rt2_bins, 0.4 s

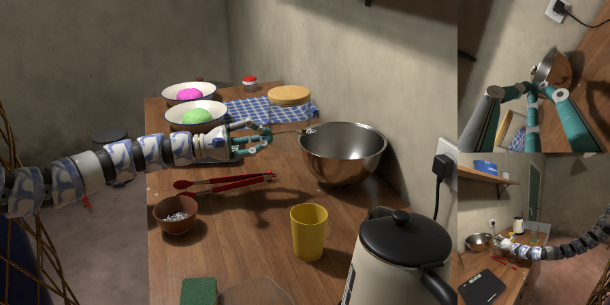R 557 499 158, 81 59 5, 1 7 -100, 0, tips 0 -13 145, 5 0 147, -5 0 147. Camera 1016 -288 594, -53 72 -46, 83 56 -8

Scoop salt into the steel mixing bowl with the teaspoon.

0 144 148 129 127 128 136 241 128 128 128 128 128 128 128 128 128
